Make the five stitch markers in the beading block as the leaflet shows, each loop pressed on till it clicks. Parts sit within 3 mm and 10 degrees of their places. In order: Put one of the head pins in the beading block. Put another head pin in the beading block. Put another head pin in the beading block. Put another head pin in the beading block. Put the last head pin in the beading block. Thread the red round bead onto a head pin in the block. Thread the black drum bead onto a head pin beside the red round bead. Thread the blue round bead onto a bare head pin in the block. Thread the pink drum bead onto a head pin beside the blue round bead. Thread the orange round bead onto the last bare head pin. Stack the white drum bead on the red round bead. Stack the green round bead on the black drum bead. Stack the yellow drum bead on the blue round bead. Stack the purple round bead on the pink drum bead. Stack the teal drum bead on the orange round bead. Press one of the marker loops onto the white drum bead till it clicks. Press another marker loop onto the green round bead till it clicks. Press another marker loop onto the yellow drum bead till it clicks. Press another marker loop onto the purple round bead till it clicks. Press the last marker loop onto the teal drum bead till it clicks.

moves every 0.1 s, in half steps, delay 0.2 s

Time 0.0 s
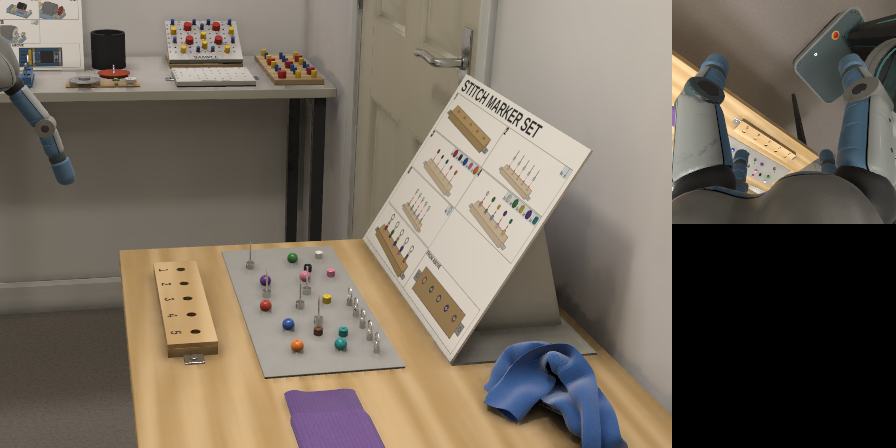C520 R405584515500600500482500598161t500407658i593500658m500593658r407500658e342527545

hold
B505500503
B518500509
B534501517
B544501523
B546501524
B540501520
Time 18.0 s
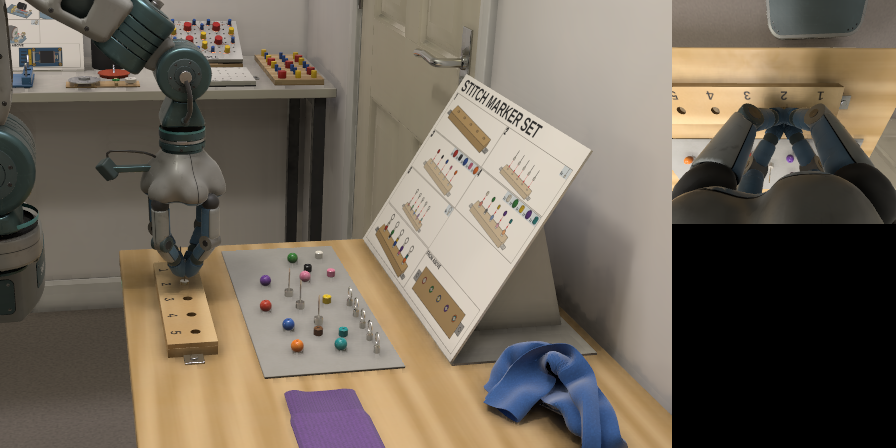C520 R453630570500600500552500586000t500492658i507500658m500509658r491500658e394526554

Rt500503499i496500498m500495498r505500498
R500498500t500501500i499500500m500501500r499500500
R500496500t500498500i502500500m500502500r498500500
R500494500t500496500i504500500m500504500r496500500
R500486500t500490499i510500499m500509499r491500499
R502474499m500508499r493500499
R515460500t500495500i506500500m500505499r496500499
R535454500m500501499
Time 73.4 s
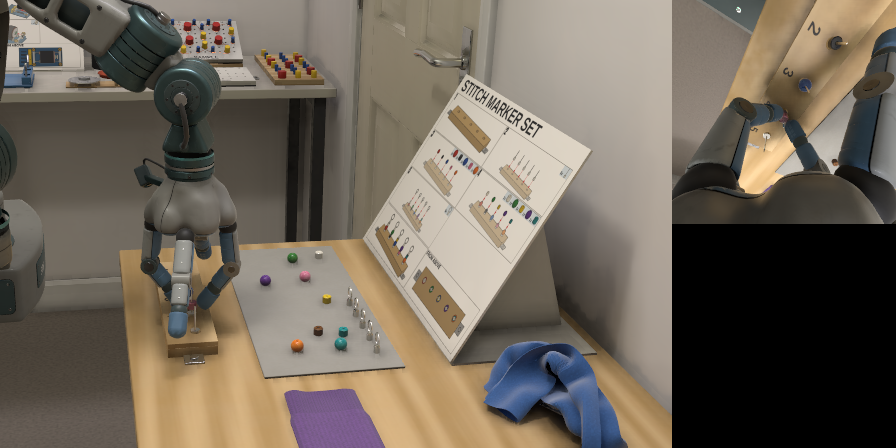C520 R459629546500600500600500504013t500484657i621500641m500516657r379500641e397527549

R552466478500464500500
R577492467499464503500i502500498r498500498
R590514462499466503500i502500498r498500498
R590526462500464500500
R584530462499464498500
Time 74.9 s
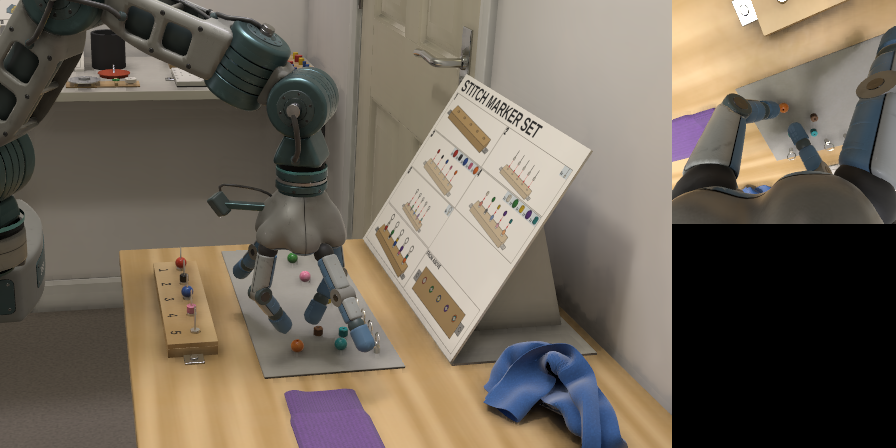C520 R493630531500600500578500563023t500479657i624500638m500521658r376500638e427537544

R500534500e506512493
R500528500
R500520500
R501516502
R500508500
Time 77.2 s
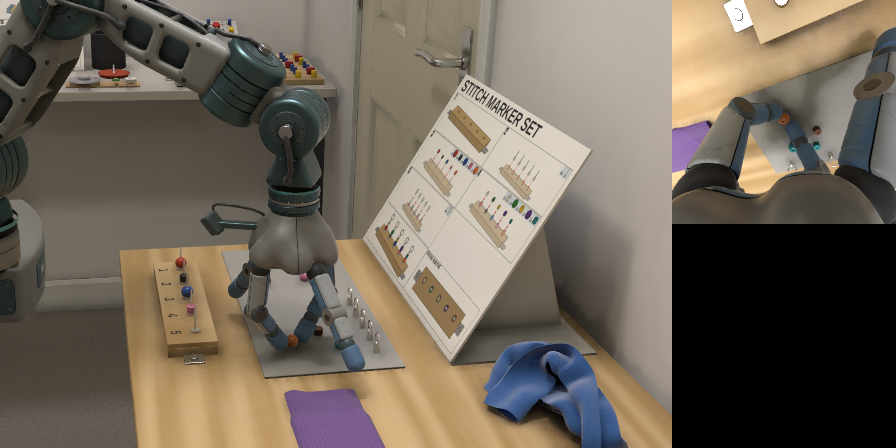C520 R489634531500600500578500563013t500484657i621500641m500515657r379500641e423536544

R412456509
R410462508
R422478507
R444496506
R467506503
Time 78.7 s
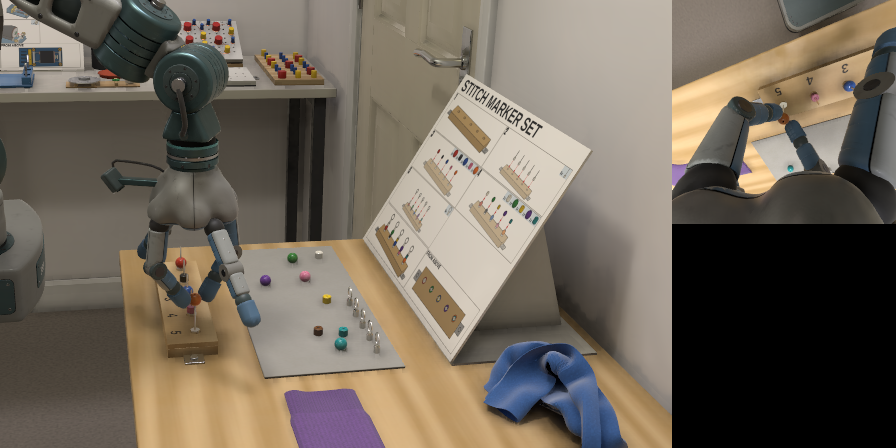C520 R461626534500600500578500563012t500484657i621500641m500515657r379500641e398528546

R500524500
R500524500
R498520501
R498514501
R500506500
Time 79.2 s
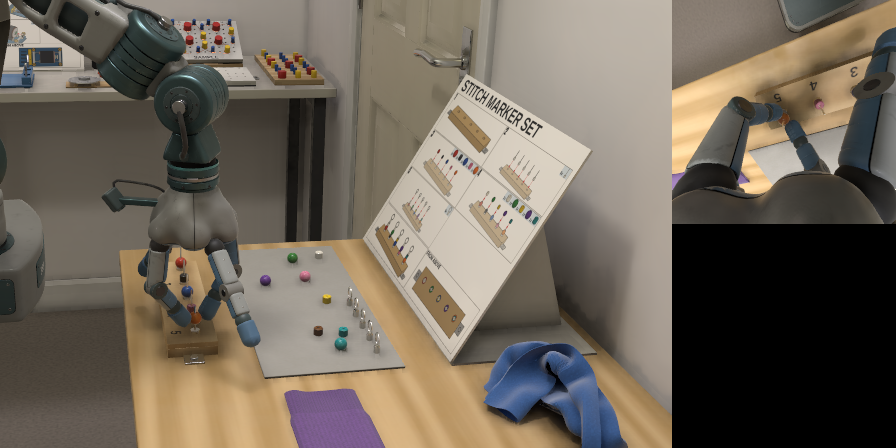C520 R461632534500600500578500563012t500484657i621500641m500515657r379500641e401528545

hold
R500500500
hold
hold
Rt500501500
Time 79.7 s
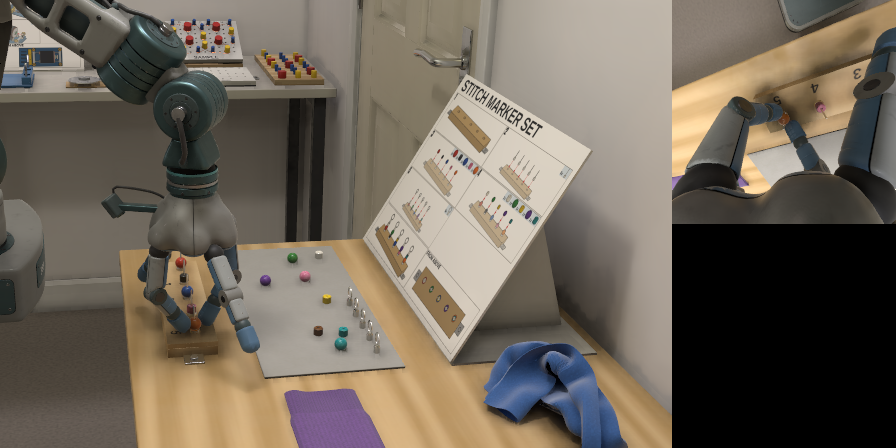C520 R461633534500600500578500563012t500484657i621500641m500515657r379500641e401529545

R500496500m500499500
R501486502500504500500t500499500m500501500
R502472504500508500500t500497500m500503500
R509460516500512500500m500503500
R516454532500516500500m500503500
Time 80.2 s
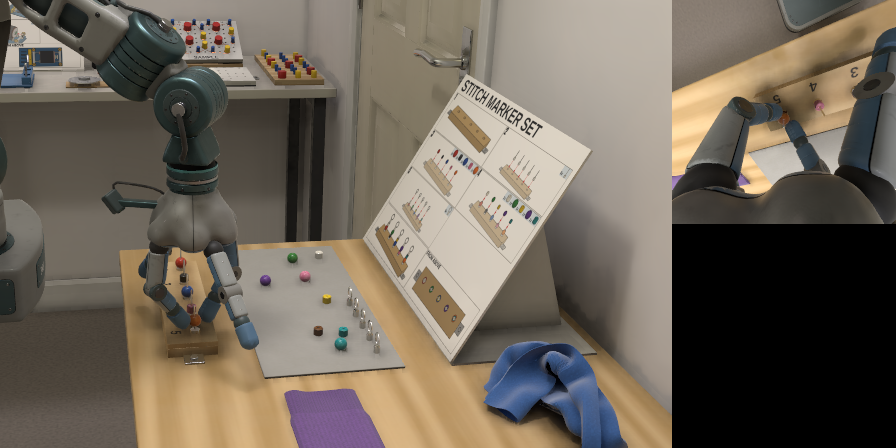C520 R461630534500600500579500561015t500483657i621500641m500516658r379500641e400528545

R529458557500520500500t500499500i502500498r498500498
R536466576500520500500t500499500m500502500
R542480589501518502500m500501500e532504519
R545492592501518502500i502500498r498500498
R544502590500518500500
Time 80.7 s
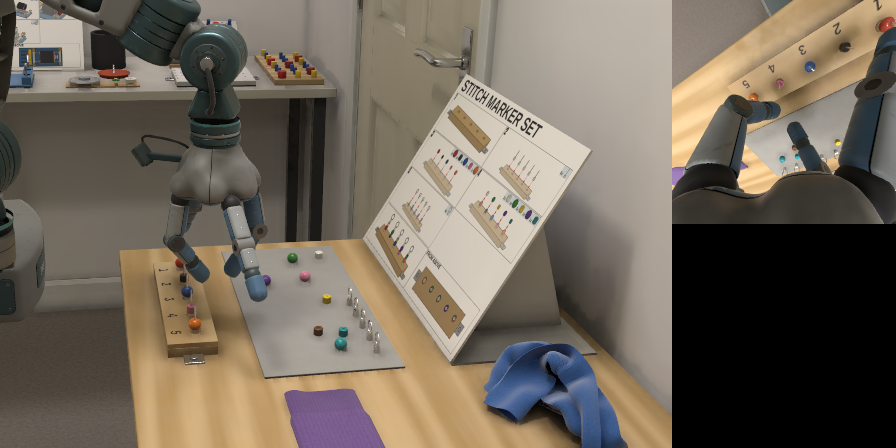C520 R469620550500600500589500546021t500480657i623500639m500520658r377500639e402528550

R545506592502518499500i501500499
R543508592502518499500
R544510590502518499500
R545514592502518499500
R544518590500520500500
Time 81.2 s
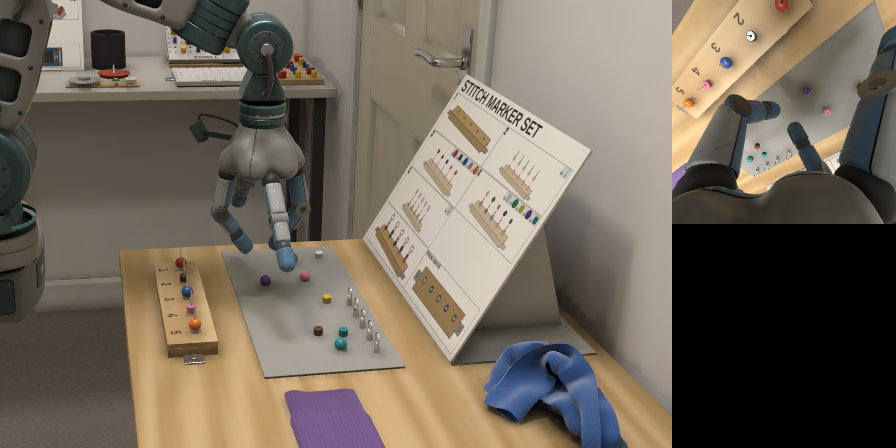C520 R481621574500600500595500530021t500480657i624500638m500520658r376500638e416529560

R542520591500520500500
R542520589502518499500
R539520583501518497500
R538522575501518497500
R530520561500516500500
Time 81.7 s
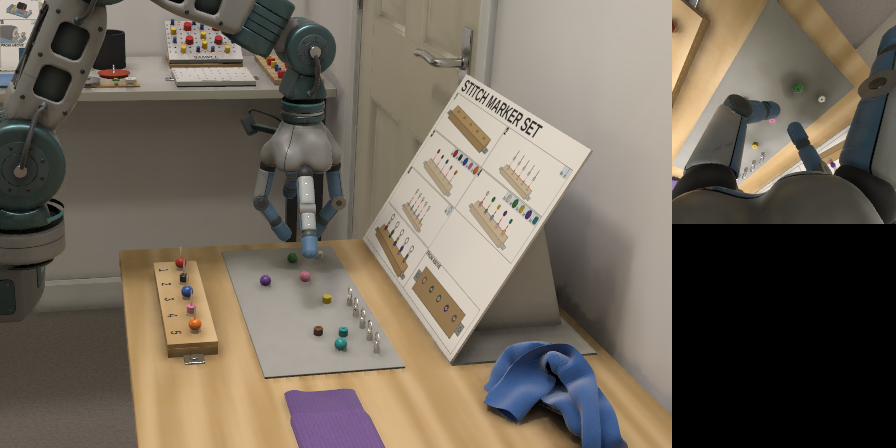C520 R492627598500600500599501513021t500480657i624500638m500520658r376500638e431533573

R520516542500514500500
R509508520
R504500505501502497500
hold
R500500500
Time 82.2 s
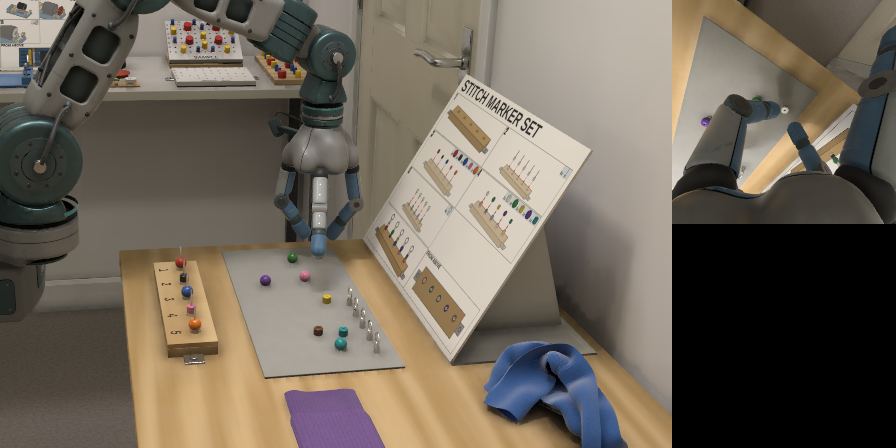C520 R497630608500600500600500503021t500480657i624500638m500520658r376500638e437536580

R500504500
R502514499
R502526499
R502532499
R500530500
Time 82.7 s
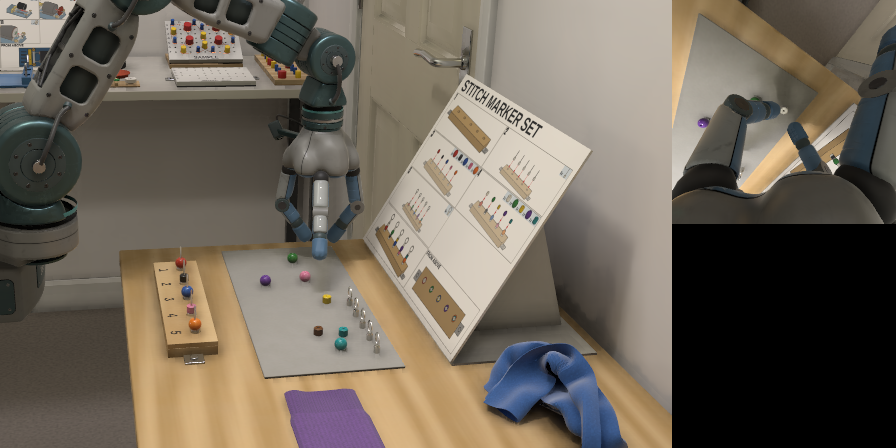C520 R497633607500600500600500503021t500480657i624500638m500520658r376500638e438537580

R500522500
R500514500
R500508500
hold
hold
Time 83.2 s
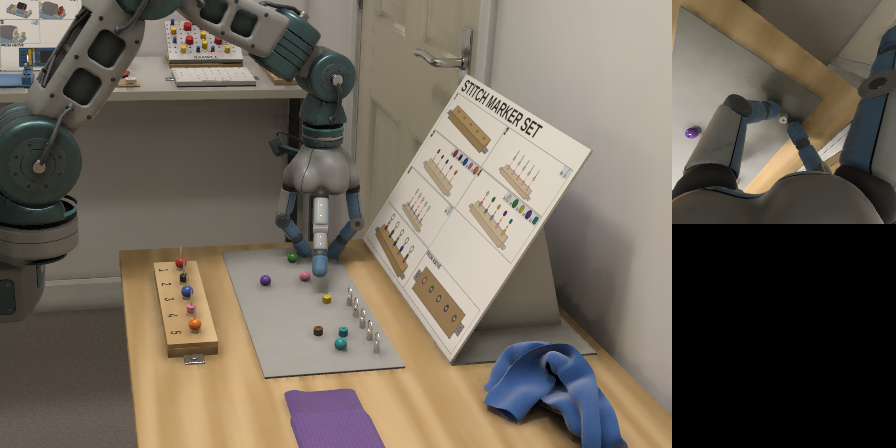C520 R497637607500600500600500503020t500480657i624500638m500520657r376500638e440538581

Rt500504500m500495500
hold
Rt500504500
Rt500504500m500495500
Rt500504500m500495500
Rt500504500
Rt500501500i499500501m500498499
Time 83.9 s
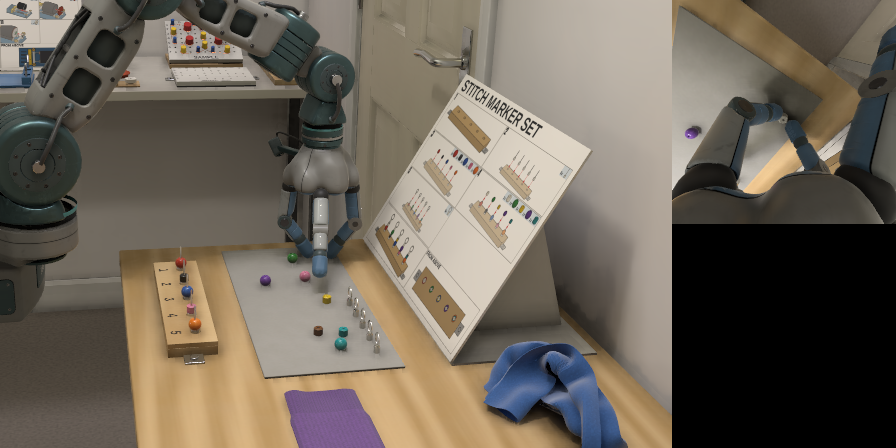C520 R497637608500600500600500503010t500485657i624500638m500514657r376500638e439538581

Rt500500499i498500502r502500501
Ri497500503r502500502
Ri498500502r503500503
R497498497r504500504
R491486495r503500502
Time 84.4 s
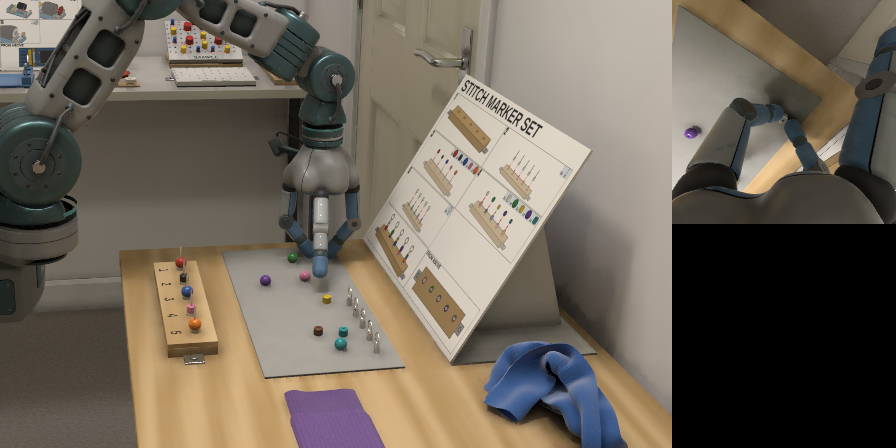C520 R498638608501600500600499503009t500486657i622500640m500514657r378500640e439538581

R480472489r501500500
R462464481
R444462469i499500501
R425464462
R414468456
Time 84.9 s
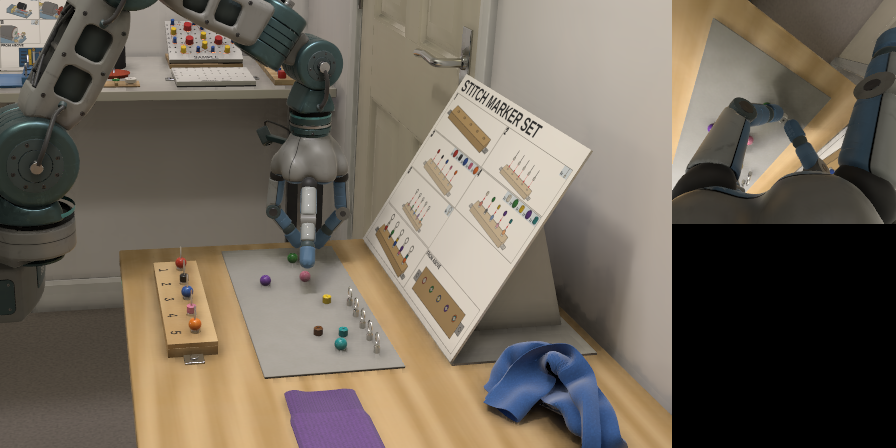C520 R490631603501600500600499503009t500486657i621500641m500514657r380500642e431533576

R412474455
R411480453
R408484452
R411486453
R415490458
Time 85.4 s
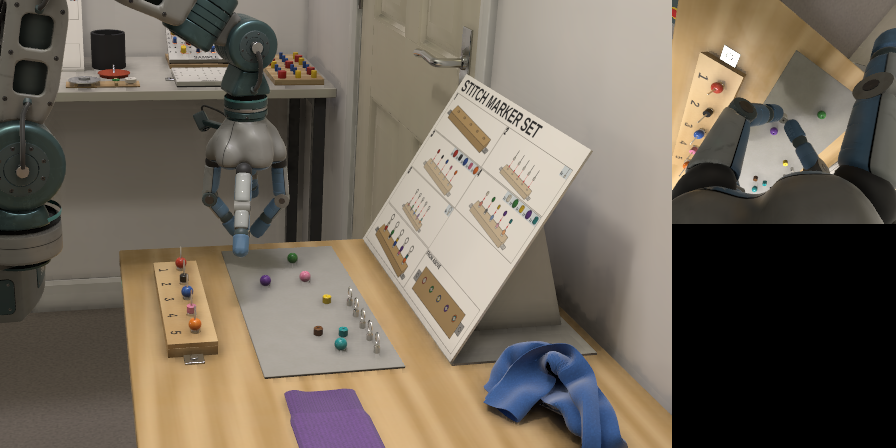C520 R467624591501600500600499503009t500486657i620500641m500514657r380500642e408527563

R429498465
R447504472
R469504483
R486502493
hold
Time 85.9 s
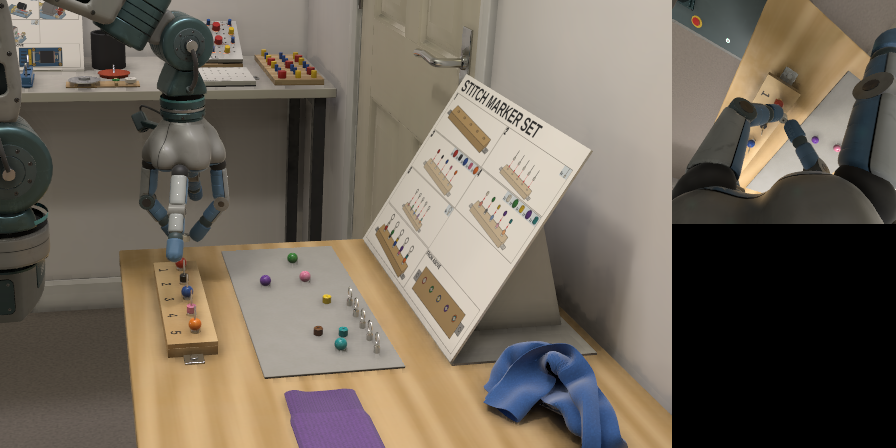C520 R450623583501600500600499503009t500486657i620500641m500514657r380500642e392527553

hold
R500500500
R500502500
R501504502
R503506501
R500510500
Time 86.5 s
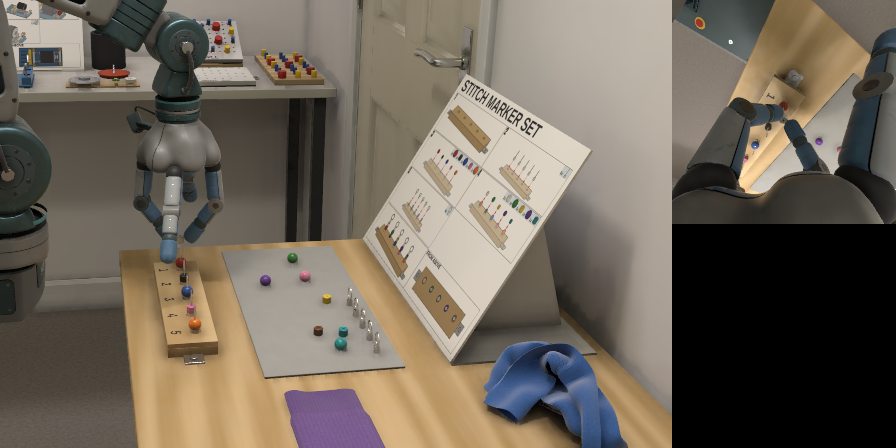C520 R450624582500600500600500503009t500486657i620500641m500514657r380500642e392527553

R500514500
R500518500
R500518500
R500516500
R500510500
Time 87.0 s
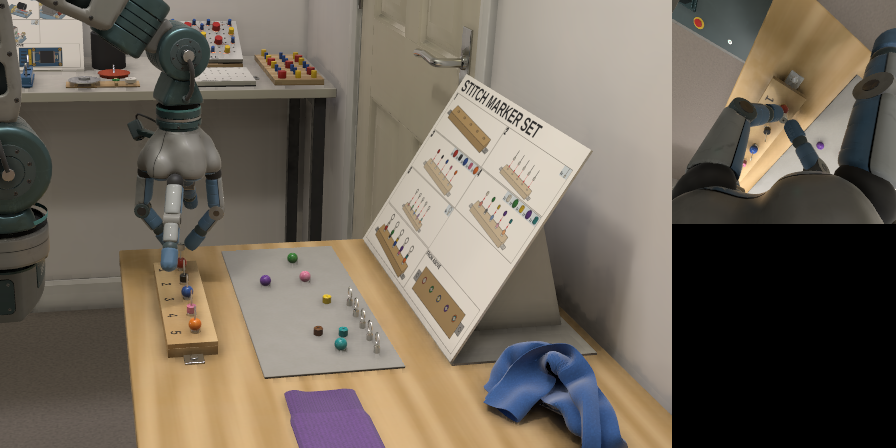C520 R450627583500600500600500503009t500486657i620500641m500514657r380500642e394526554

hold
hold
hold
Rm500499500
R500496500m500499500
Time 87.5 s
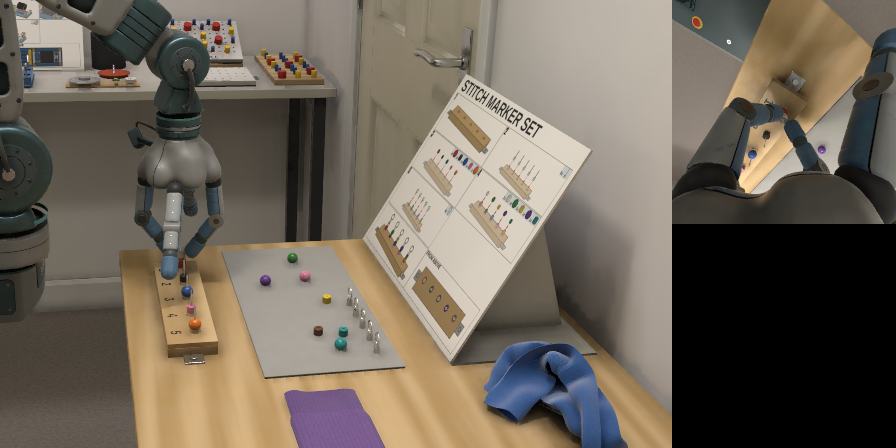C520 R450629583500600500600500503009t500486657i620500641m500514657r380500642e395526555

R501490502t500498500m500502500
R503482503t500495500m500504500
R514472507t500493500i501500499m500507499r499500499e504498494
R527466513t500496501i502500498m500506500r498500498
R541472520500494500500i503500497r497500497
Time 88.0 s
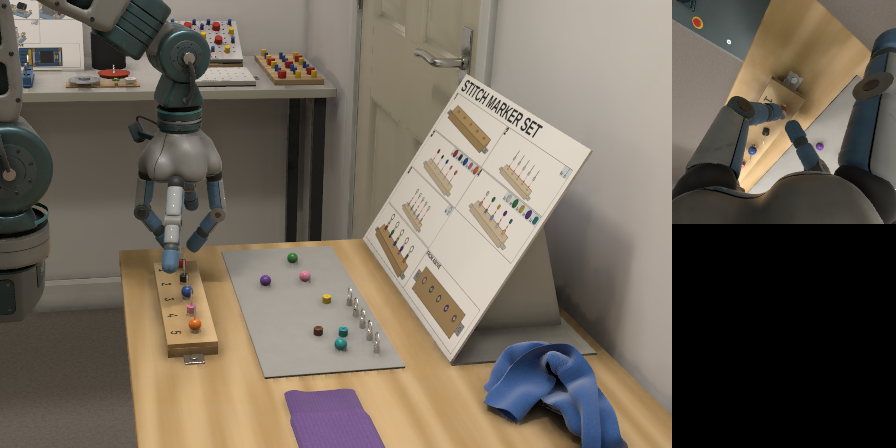C520 R451625583500600500600500503017t500481657i620500641m500517657r380500642e394526554

R556480531500486500500
R563490532500476500500i502500498r498500498
R564498534500470500500
R564508534500466500500t500499500r499500499
R564512534499466498500
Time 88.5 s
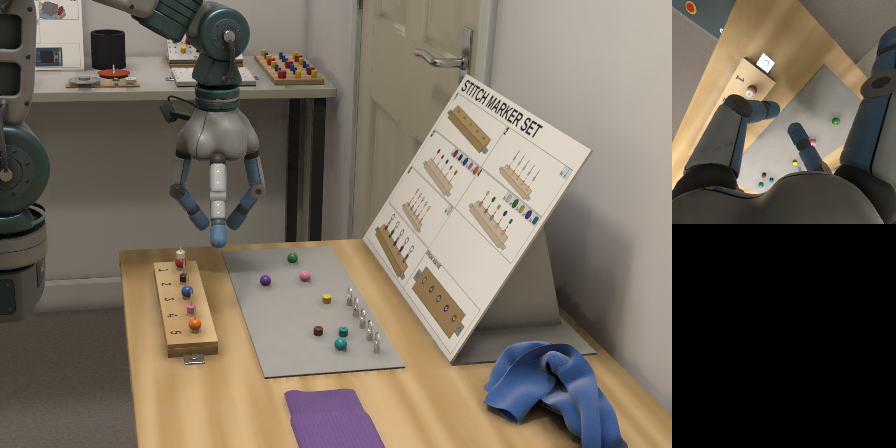C520 R465621590499600500598501519023t500480658i624500638m500521657r377500639e406527561

R563516532499466498500
R561520533501468497500
R558524530501468497500
R550526527499468498500
R536524519499470498500
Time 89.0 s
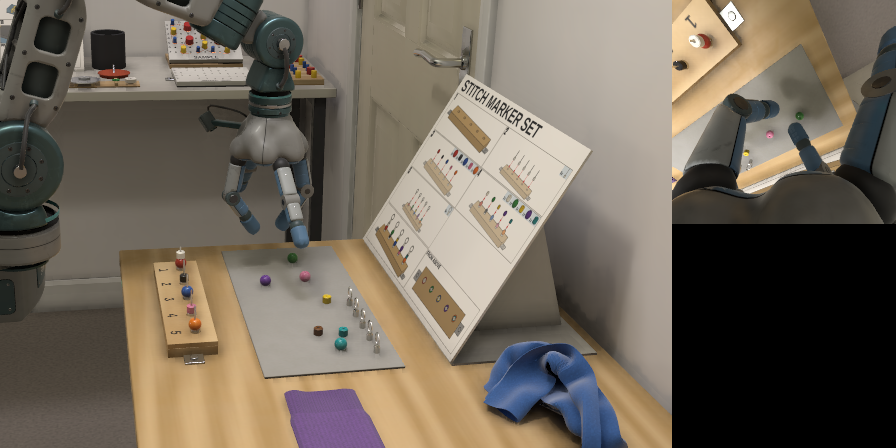C520 R482625599500600500588500548024t500479658i624500638m500521657r376500638e423531570

R523520512499474498500
R510512504
R503504503502496499500
hold
R500500500500500500500
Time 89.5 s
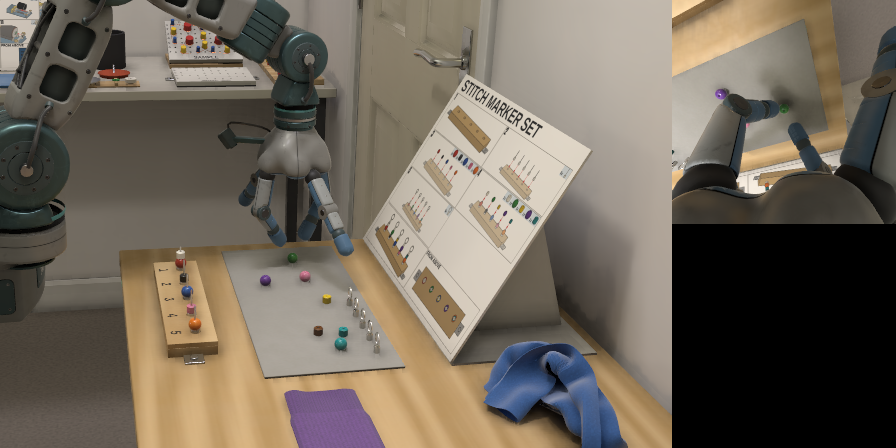C520 R488630602500600500578500563024t500479658i624500638m500521657r376500638e429533574

R500500500
hold
R499502498
R500514500
R502526499
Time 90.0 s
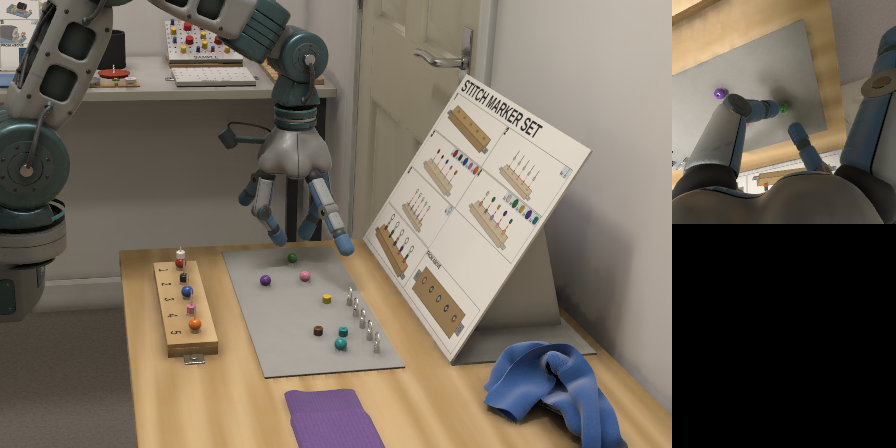C520 R488630602500600500578500563024t500479658i624500638m500521657r376500638e429533574

R502532499
R499530498
R500522500
R501514502
hold
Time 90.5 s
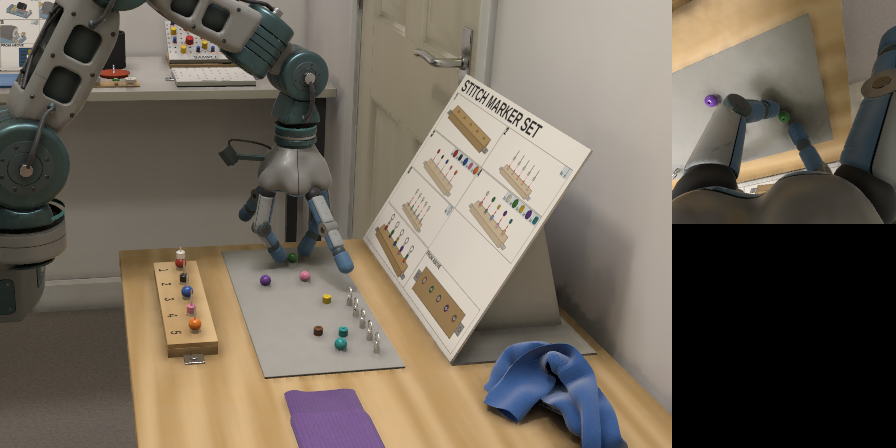C520 R488637602500600500578500563024t500479658i624500638m500521657r376500638e432535575

R500504500
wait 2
Rt500505500m500495500
hold
Rt500505500m500495500
Rt500505500m500495500
Rt500505500m500495500
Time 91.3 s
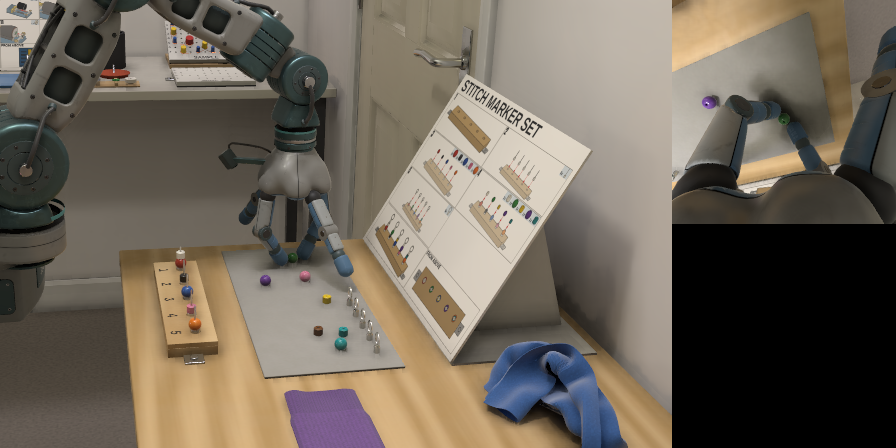C520 R488637602500600500578500563016t500483657i624500638m500517657r376500638e432535575

Rt500501499m500498499
Rt500501499i498500502m500498498r501500501
Ri496500503r502500502
Ri496500504
Rr502500502
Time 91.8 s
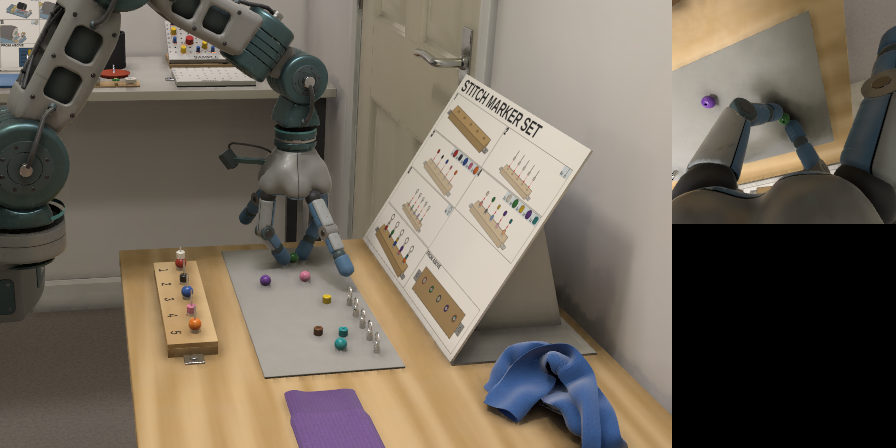C520 R488637602500600500578500563012t500485657i623500639m500516657r376500639e432535575

R494498496
R487490490
R475478476i501500499
R461468464
R447464451
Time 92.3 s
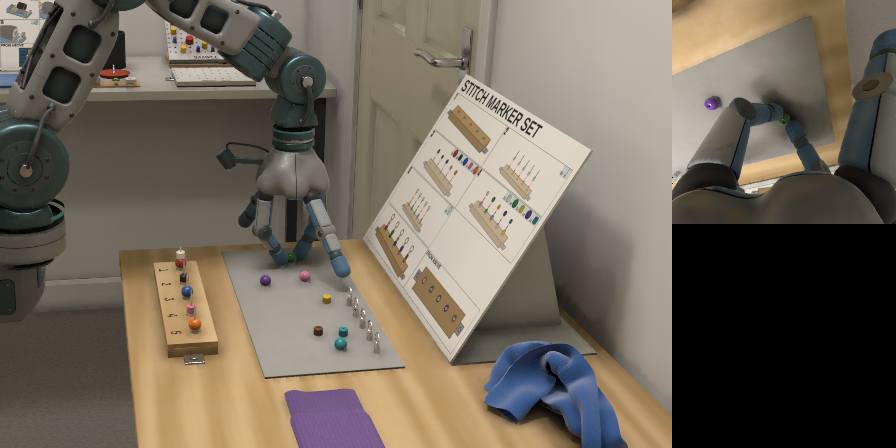C520 R486636601500600500578500563013t500485658i620500642m500516657r379500641e429533573

R433462439
R423462430
R420464428
R423472430
R426478433
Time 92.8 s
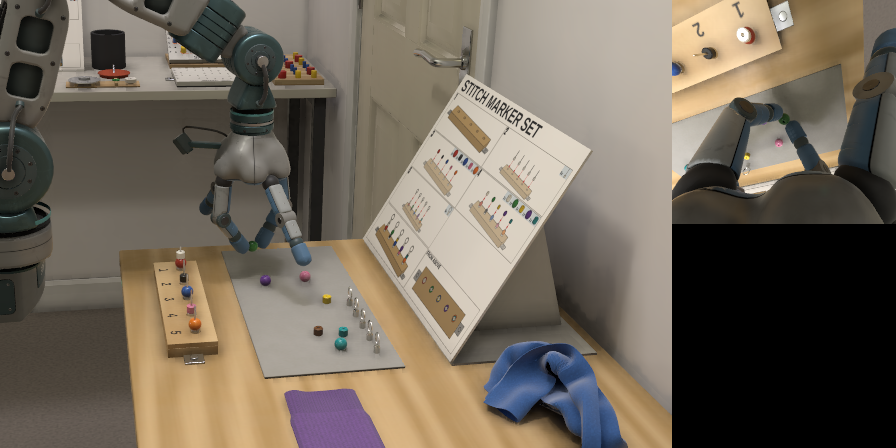C520 R469626585501600500578499563013t500485658i621500641m500516657r379500641e407527560

R437490442
R454502457
R472508475
hold
hold
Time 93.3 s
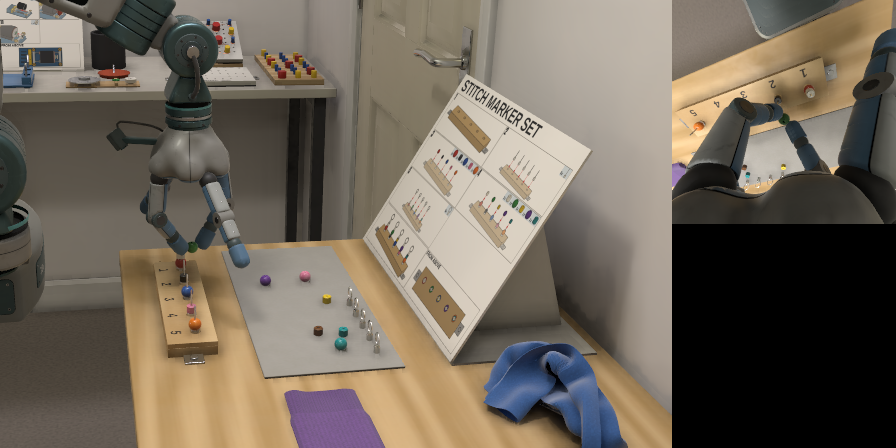C520 R453623571500600500578499563013t500485658i621500641m500516657r379500641e391526552

hold
R500500500
hold
R500502500
R500506500
R500510500
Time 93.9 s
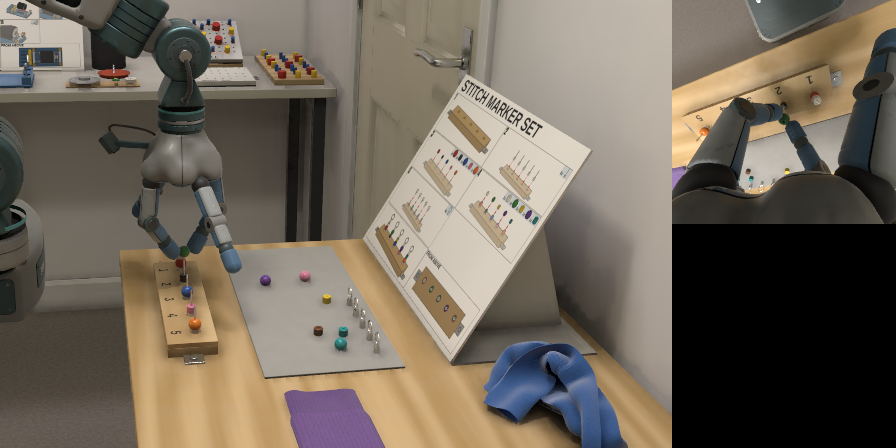C520 R453624570500600500578500563013t500485658i621500641m500516657r379500641e391526552

R500512500
R498518501
R498522501
R500522500
R502516499
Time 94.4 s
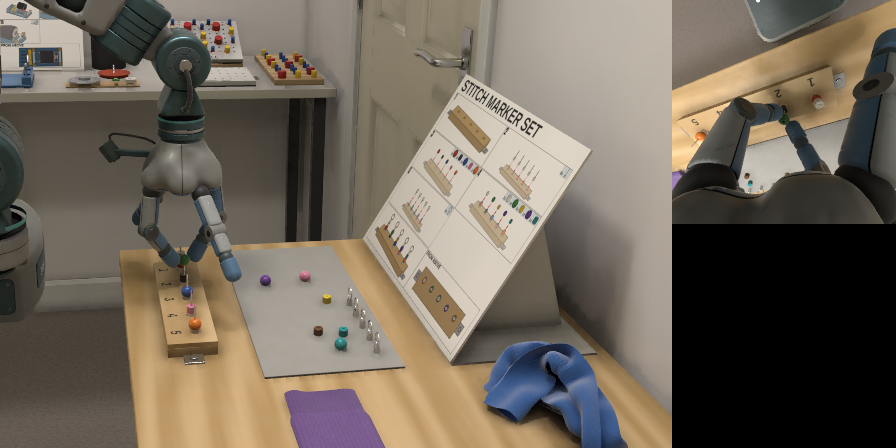C520 R452628570500600500578500563013t500485658i621500641m500516657r379500641e393526552

R500510500
hold
hold
hold
R500498500m500499500
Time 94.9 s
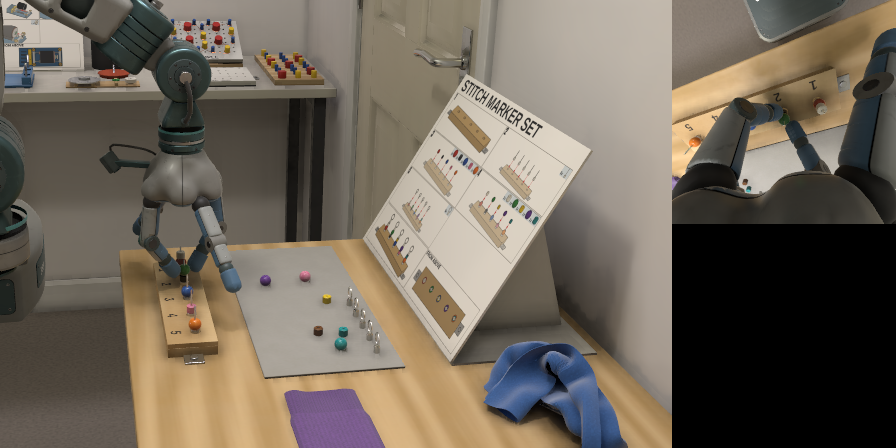C520 R453630570500600500578500563013t500485658i621500641m500516657r379500641e394526553

R500496500t500501500m500501500
R502486499500498500500t500498500m500502500
R508476499t500496500m500504500
R525470498500496500500m500503500
R547468498500492500500t500497500i501500499m500501500r499500499
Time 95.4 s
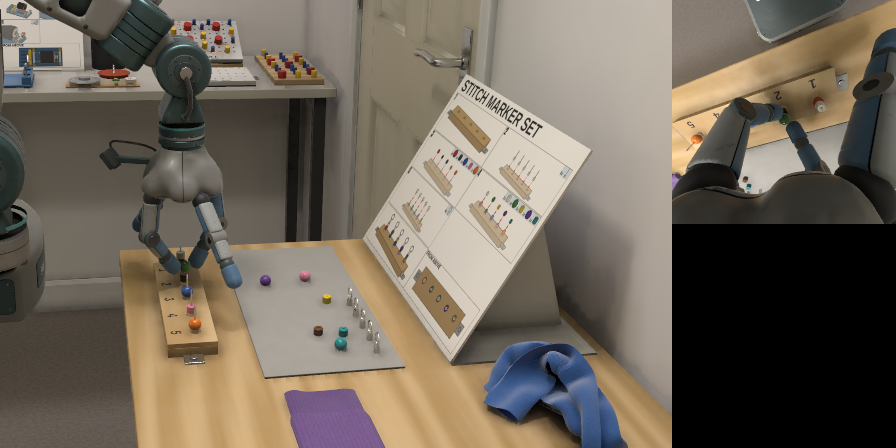C520 R453628570500600500577500564016t500483658i621500641m500518657r379500641e393526552

R570476497500492500500i502500498r498500498
R585486497500492500500i503500497e570508512
R594500495500492500500m500501500r498500498
R595508493499492498500m500501500
R595514495499494498500
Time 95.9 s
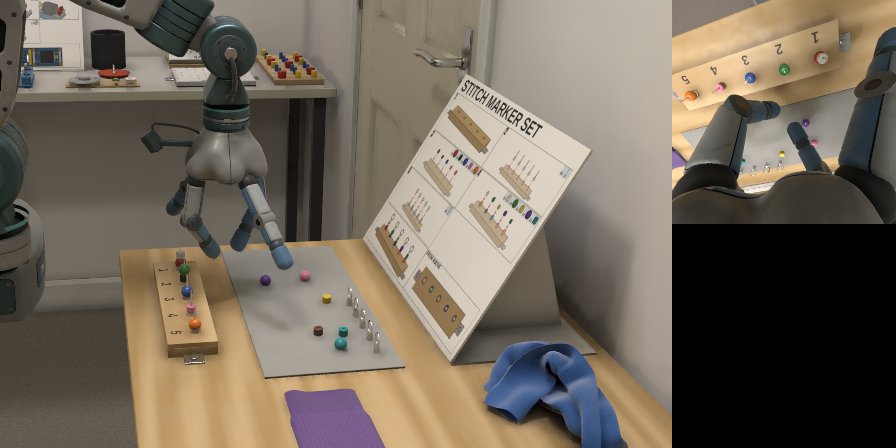C520 R472622569499600501572500569020t500480658i623500639m500519657r377500639e408528555

R594518495499494498500
R587522496499492498500
R579522497499492498500
R562520498498494496500
R543518499498496496500
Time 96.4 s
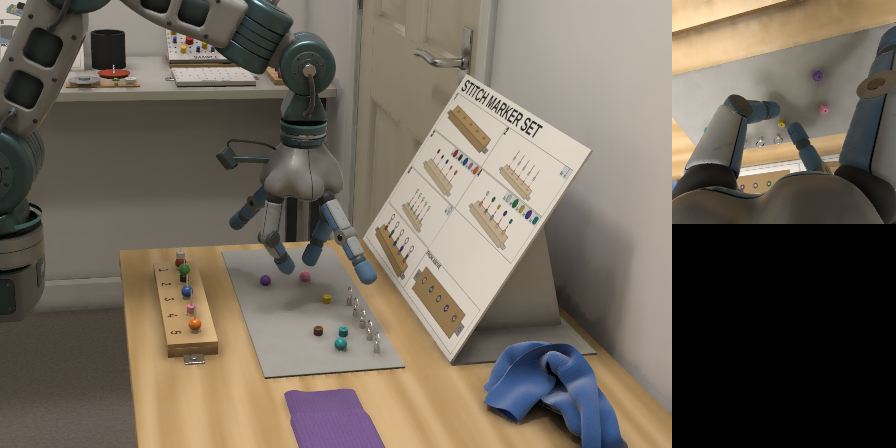C520 R495627568499600500567501574021t500480658i624500638m500520657r376500639e430535559

R522510500
R506504500499498498500
hold
hold
R500514500
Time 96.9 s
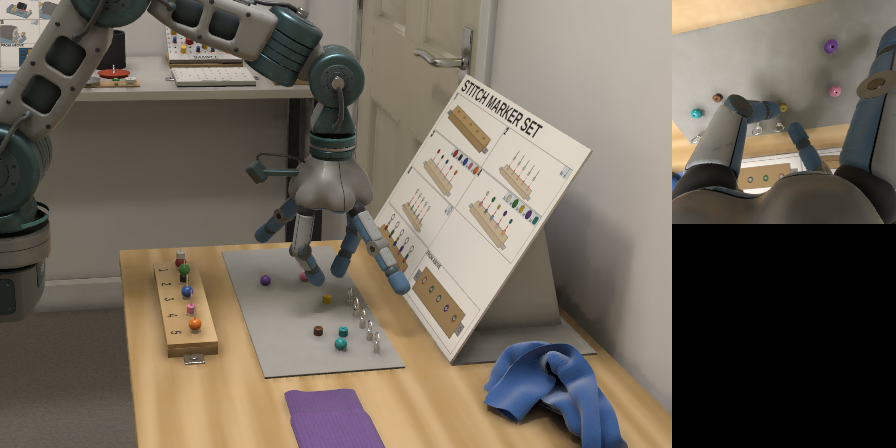C520 R501630567500600500565500576021t500480658i624500638m500520657r376500639e435537560

R500528500
R500532500
R500528500
R500522500
R501516502
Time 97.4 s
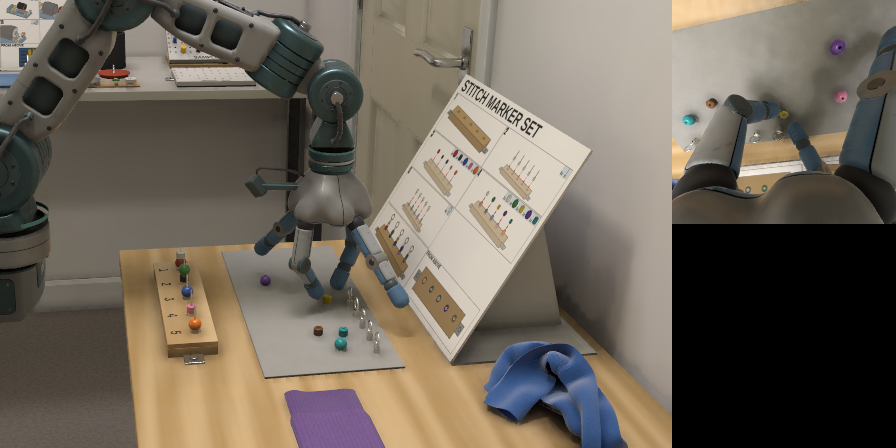C520 R501636567500600500565500576021t500480658i624500638m500520657r376500639e437539561

hold
hold
Rt500505500m500495500
R500504500
Rt500505500
Rt500505500m500495500
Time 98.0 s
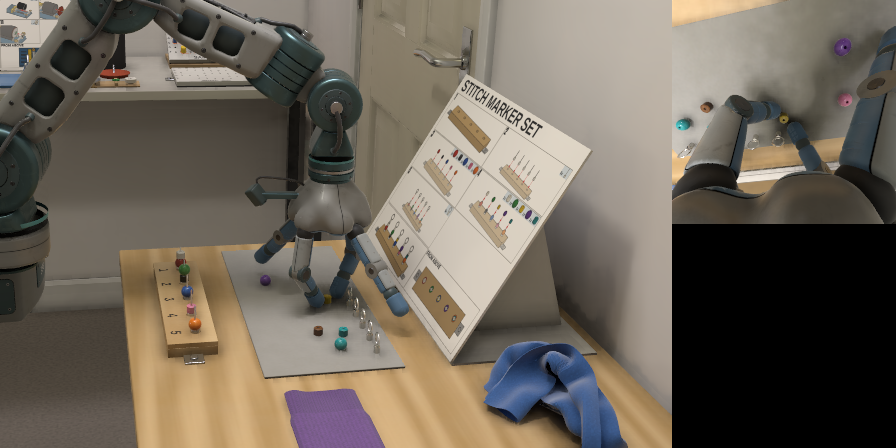C520 R501637567500600500565500576015t500484657i624500638m500517657r376500639e437539561

Rt500505500m500495500
Rt500505500m500495500
Rt500501499m500498499
Ri498500501m500498498r501500501
Ri498500502r502500502
R498504501i496500503
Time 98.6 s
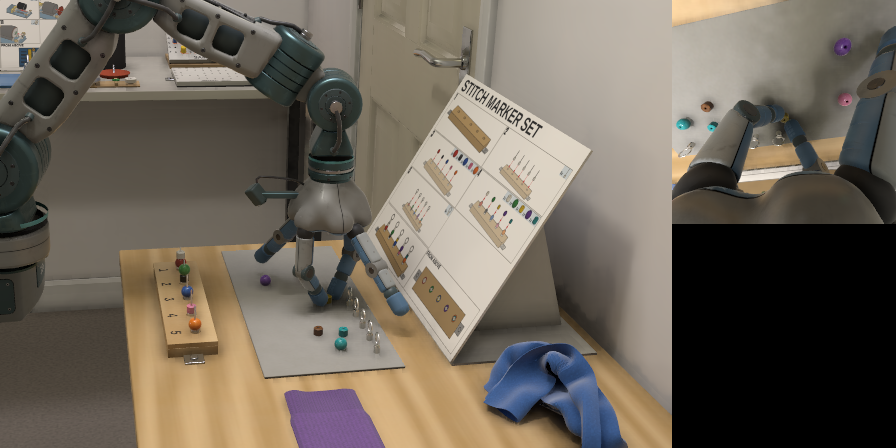C520 R501637567500600500565500576008t500487658i624500638m500514658r376500639e437539561

R498502501
R491492499i497500503r501500501
R480480498
R462468492
R443464487
